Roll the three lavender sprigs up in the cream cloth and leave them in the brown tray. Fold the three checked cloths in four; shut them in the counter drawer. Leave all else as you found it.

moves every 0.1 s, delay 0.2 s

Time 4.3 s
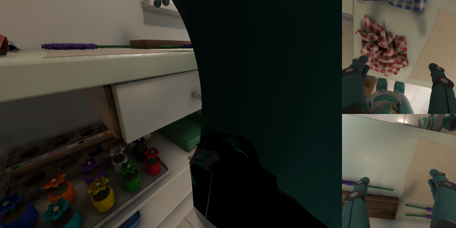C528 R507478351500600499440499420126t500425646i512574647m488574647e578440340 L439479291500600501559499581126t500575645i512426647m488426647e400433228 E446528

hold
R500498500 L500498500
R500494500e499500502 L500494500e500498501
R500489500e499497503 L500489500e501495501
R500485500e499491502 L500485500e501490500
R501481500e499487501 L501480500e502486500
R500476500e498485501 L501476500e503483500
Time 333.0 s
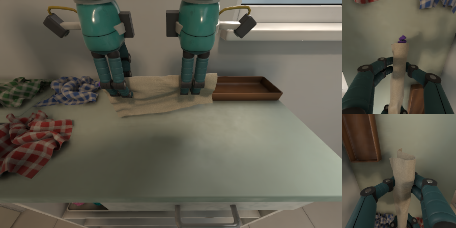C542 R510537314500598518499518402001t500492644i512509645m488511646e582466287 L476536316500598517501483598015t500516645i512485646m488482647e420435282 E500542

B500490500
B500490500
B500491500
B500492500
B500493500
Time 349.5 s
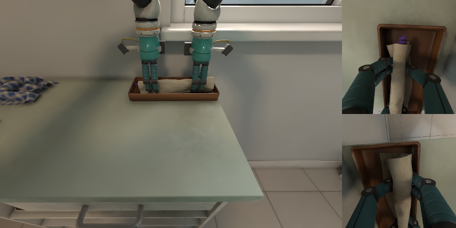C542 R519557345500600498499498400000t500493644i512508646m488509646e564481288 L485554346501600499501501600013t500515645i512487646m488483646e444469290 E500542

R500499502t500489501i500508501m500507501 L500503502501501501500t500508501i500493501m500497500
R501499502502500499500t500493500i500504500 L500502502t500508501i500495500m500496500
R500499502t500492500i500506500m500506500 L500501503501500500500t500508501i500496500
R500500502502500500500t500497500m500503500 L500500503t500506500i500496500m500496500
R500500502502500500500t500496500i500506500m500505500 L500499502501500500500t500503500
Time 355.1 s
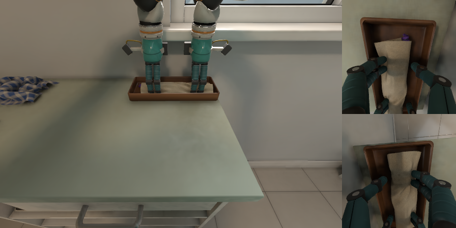C542 R519557349500600507499507400051t500465646i512534647m488533647e564481288 L486556351500600505502495600052t500535646i512466647m488466647e448471289 E500542

R500500499498500500500m500496499 L500501498499500500500i500502500
R500500499498500500500t500503500i500497500m500497500 L500500499499500500500t500496500i500503500m500504500
R500501499498500500500i500498501 L500501499498500500500t500496500i500505500m500505500
R500501499498500500500t500503501i500496501m500497501 Lt500499500i500501500m500501500
Rt500501500i500499500m500499500 L500501499499500500500t500496499i500503499m500503499
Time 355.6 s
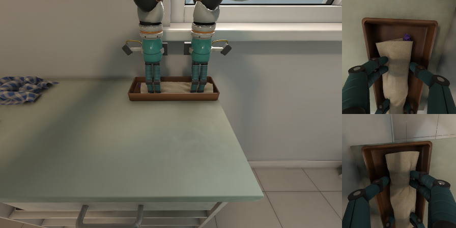C542 R519557349500600504499504400042t500470645i512530646m488529646e563481288 L486556350500600504501496600044t500531646i512469647m488469646e448472289 E500542

R500500499499500500500t500504499i500497499m500497499 L500501499499500500500t500495499i500504499m500504499
R500500499t500501500i500498500m500499500 L500502499
R500500499499500500500t500503500i500497500m500497500 L500501499499500500500i500503500
Rt500503500m500497500 L500501499t500496499
R500501499i500497499 L500501499i500502500m500502500
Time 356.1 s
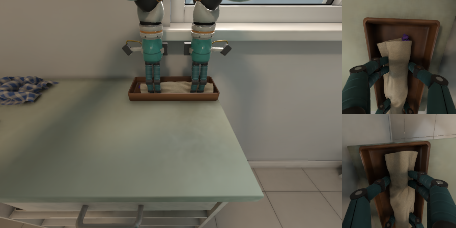C542 R519557348500600501499502400035t500474645i512527646m488526646e561481288 L486556350500600502501498600038t500528645i512473646m488472646e449473289 E500542

Rt500504499m500497499 L500501499
R500501500499500500500i500497499 L500501499499500500500
hold
R500500500i500498500
Rm500498500
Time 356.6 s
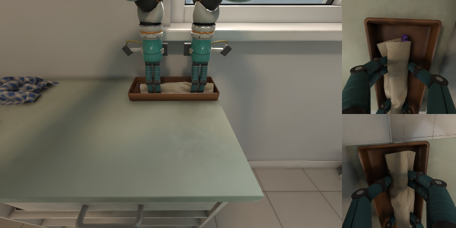C542 R519558348500600500499500400031t500476645i512524646m488524646e561482288 L486556349500600500501500600037t500527645i512473646m488473646e450473289 E500542

hold
Lm500502500
Ri500498500m500498500
hold
Rt500503500
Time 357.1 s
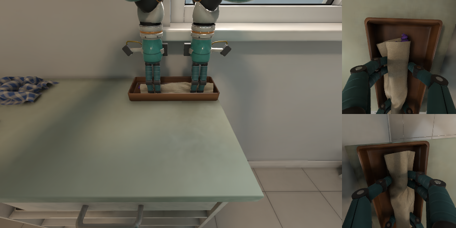C542 R519558348500600500499500400029t500477645i512523646m488523646e561482288 L486557349500600500501500600037t500527645i512473646m488473646e450474289 E500542

Rm500498500
Li500503500
Ri500498500m500497500
Rt500503499
Ri500497500m500497500 Lt500496500m500502500
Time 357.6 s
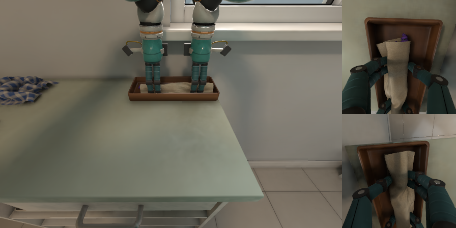C542 R519558348500600500499500400028t500477645i512523646m488523646e561482288 L486557349500600500501500600037t500527645i512473646m488473646e450474289 E500542

Rt500503500
hold
Ri500498500m500498500 Li500503499m500503499
Rt500503499m500497499 Lt500496499i500503499
Ri500498499
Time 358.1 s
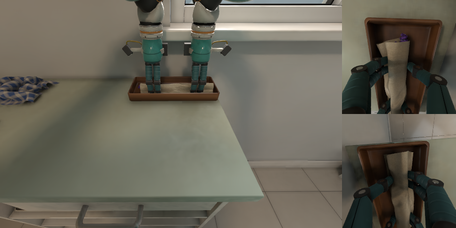C542 R519558348500600500499500400023t500480645i512520646m488520646e561482288 L486556349500600500501500600034t500525645i512474647m488474646e450473289 E500542

Rt500503499m500497499
Ri500498500 Lm500502500
hold
hold
R500498500501500500500 L500499499501500500500
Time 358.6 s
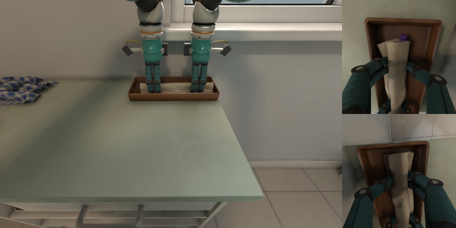C542 R519558348500600500499500400020t500481645i512519645m488519646e561482288 L486556349500600500501500600032t500524645i512475646m488475646e450473289 E500542

R500495499503500500500 L500496499502500500500
R500491500504500500500e512490501 L500492500504500500500m500502500
R500488500505500500500 L500488500505500500500i500503500m500502500
R500487500505500500500 L500487499505500500500
R500488499505500500500 L500488499505500500500
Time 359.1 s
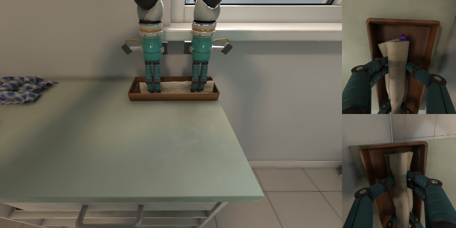C542 R519556348500600503499503400020t500482644i512518646m488519646e564480288 L486555349500600503501497600031t500523644i512475646m488475646e447470290 E500542

R500487498505500500500 L499487498505500500500t500497500m500502500
R500485498506500500500 L499485497506500500500
R500484496506500500500 L500484496506500500500
R500484495506500500500 L500484495506500500500t500497500i500503500m500502500
R500486494506500500500 L499486494506500500500
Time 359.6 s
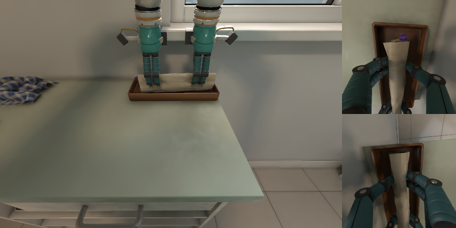C542 R519548347500599514499514401019t500482644i512518646m488519646e572474288 L486547349500599514501486599029t500522645i512476646m488477646e440460290 E500542

R500488493506500500500 L500488493506500500500t500497499i500504499
R500491491506500500500 L500491491505500500500t500496499m500503500
R500494488505500500500 L499494488505500500500i500504499
R499495485505500500500 L499496484505500500500
R499496482505500500500 L499496481504500500500e497481495
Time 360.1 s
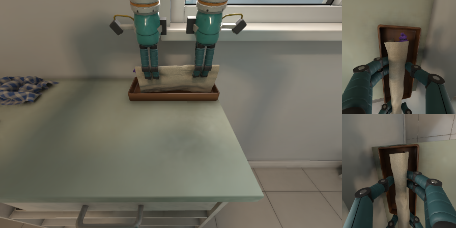C542 R519541344501597526499526403019t500482644i512518646m488519646e579470287 L486540345500597525501475597026t500521645i512478646m488478646e435449289 E500542

R500497480504500500500 L500497480504500500500
R500498480503501500500e510494497 L500498480503500500500t500496499m500502499
R500502479502500500500 L499502478502500500500
R499503478502500500500 L499503478502500500500
R499506476502500500500 L500505477502500500500i500503500m500502500
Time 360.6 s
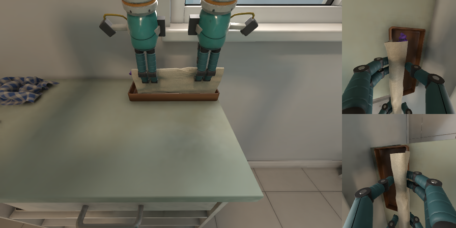C542 R519539334501594534499534406019t500482644i512518646m488519646e586467285 L486538336501594533501467594026t500521645i512478646m488479646e433440286 E500542

R500507476t500502500i500499500 L500507476502500500500t500498500i500502500
R500508479501500500500 L500508479t500503501i500499501m500499501
R500507484m500498500 L500506484501500500500t500499500i500501500m500501500
R500505490t500503499i500498499 L500504490t500501501i500501501m500501501
Rm500497499 Lt500499500i500501500m500501500
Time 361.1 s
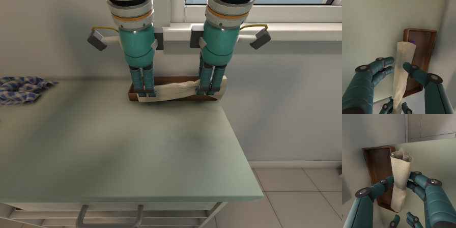C542 R519542322501593537499537407019t500482645i512518646m488518646e589468284 L486541324501593537501463593019t500517644i512482646m488481646e432437286 E500542

Ri500497499m500497499 L500500500t500497499i500503499m500502499
Lt500501501i500501500m500501500
R500500500 Lt500501501
hold
hold
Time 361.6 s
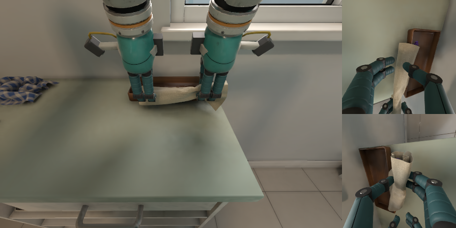C542 R519543319501593537499537407018t500482645i512518646m488518646e590469283 L486542321501593538501462593016t500517644i512483646m488483646e432437286 E500542

R500500498 L498497498499500500500t500503500i500497500m500497500
R499500496499500500500t500504499m500497499 L496494497497500500500t500504500i500496500m500496500
R498501495498500500500m500496499 L495493495495500500500t500505500i500495500m500495500
R498502493497500500500 L494495494494500500500
R498503492497500500500 L494498492495500500500t500505500i500495500m500495500
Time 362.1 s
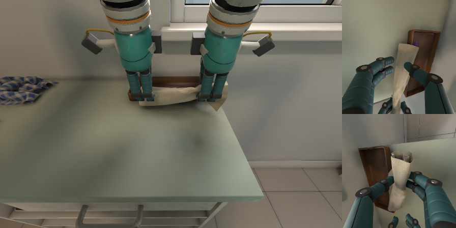C542 R519543319501593536499536407018t500482645i512518646m488518646e590469283 L485540320501593536501464593022t500520646i512481647m488481646e431436285 E500542

R497503490497500500500i500496499 L495499490495500500500
R497504488497500500500 L496500488495500501500t500505500i500494500m500495500
R497505486497500500500 L496500487495500501500i500496500
R497507485496500500500 L496500487495500500500t500505500i500495500m500495500
R497507485496500500500 L495500487495500500500
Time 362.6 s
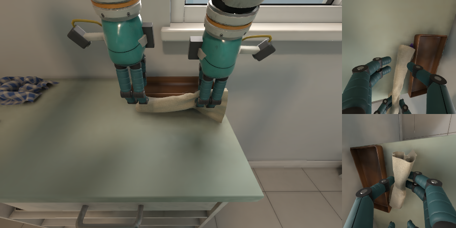C542 R517544314501595531499531405017t500483645i512518646m488516646e589470283 L482539315500596526501474596035t500527646i512475647m488475647e427435284 E500542

R497507484496500500500 L496500486495500500500t500505500i500495500m500495500
R497507484496500500500 L497500487496500500500
R497507485496500500500 L497500488496500500500t500505500i500495500m500495500e497497498
R497508485495500500500 L496501488495500500500e498498499
R496509484495500500500 L497502489495500500500t500504500i500495500m500495500
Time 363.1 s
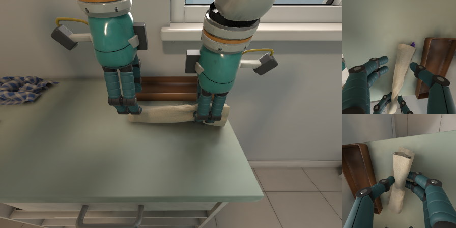C542 R516548305501597525499525403016t500483645i512518646m488515645e588473284 L480539308500598518502482598047t500533646i512469647m488469647e424434283 E500542

R497509483494500500500 L497504489495500500500t500503500
R497507485495500500500t500498501i500495500m500498501 L498503489495500500500t500504500i500496500m500496500
R497508486495500500500 L498503490496500500500t500504500i500496500m500496500
R498507488495500500500i500495500m500498501 L498503492497500500500t500504500i500496500m500496500
R499505491i500494499m500496500 L498503494497500500500t500503500
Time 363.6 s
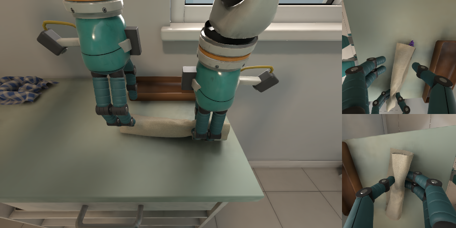C542 R514552296500599516498516401016t500483645i512518647m488515645e587476284 L479540301500600509502491600057t500538646i512463647m488463647e422434283 E500542

R499503496499500500500i500494499m500496500
R500501499499500500500i500494500m500495500
Ri500495500m500496500
R500500500i500495500m500496500
Ri500495500m500495500
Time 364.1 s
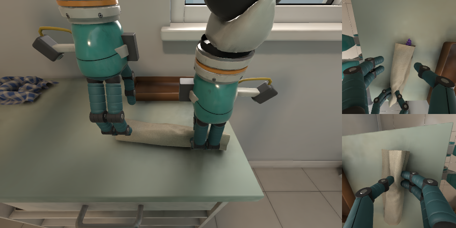C542 R513555292500599511498511401012t500481646i512511646m488510646e586478284 L478541299500600505502495600065t500542646i512460647m488460647e422436283 E500542

Ri500495500
Ri500495500m500495500
Ri500494500m500495500
Rt500503499i500498499m500499499
Rt500507498i500495497m500497498
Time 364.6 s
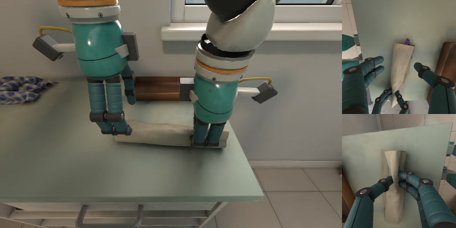C542 R513555292500599510498510401007t500481646i512505647m488504647e586478284 L478541299500600505502495600065t500542646i512460647m488460647e422436283 E500542

Rt500509498i500495497m500497498
Rt500508498
hold
L498501500
L491503499499500500500
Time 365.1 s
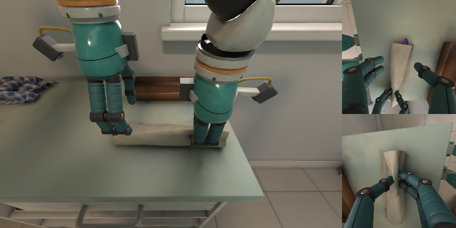C542 R513555292500599510498510401004t500482646i512504647m488503646e586478284 L478541299500600505502495600065t500542646i512460647m488460647e422436283 E500542

L484506498498500500500
L479508498497500500500
L477510498497500500500
L477512498497500500500
L478512498497500500500
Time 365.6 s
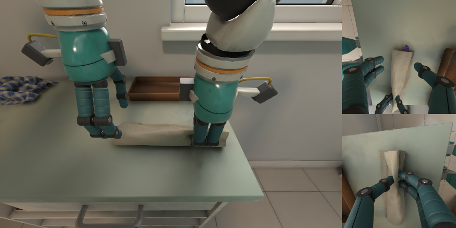C542 R513555292500599510498510401004t500482646i512504647m488504647e586478284 L472544298500600503502497600065t500542646i512460647m488460647e417437282 E500542

L483511499
L489512500499500500500
L494513500
L497514500e504506503
L498514500
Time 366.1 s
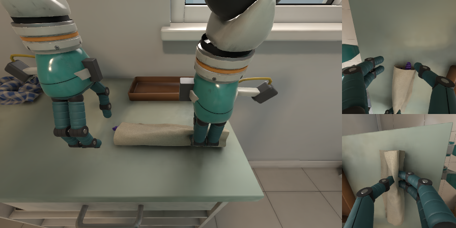C542 R513555292500599510498510401004t500482646i512504647m488504647e586478284 L462550298500600498502502600065t500542646i512460647m488460647e409442281 E500542

L499513500
L499510500
L500506500
L501503500
L503501500
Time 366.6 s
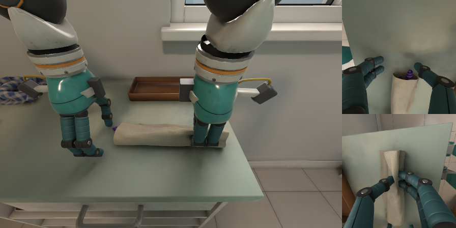C542 R513555292500599510498510401004t500482646i512504647m488504647e586478284 L460557298500600498502502600065t500542646i512460647m488460647e411446283 E500542

L505500500
L506499499
L506499499
L507500499
L507500499
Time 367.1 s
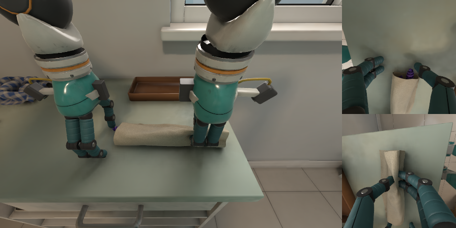C542 R513555292500599510498510401004t500482646i512504647m488504647e586478284 L462558297500600498501502600065t500542646i512460647m488460647e412446283 E500542

L507500498
L506500499
L504500499
L502500500
hold
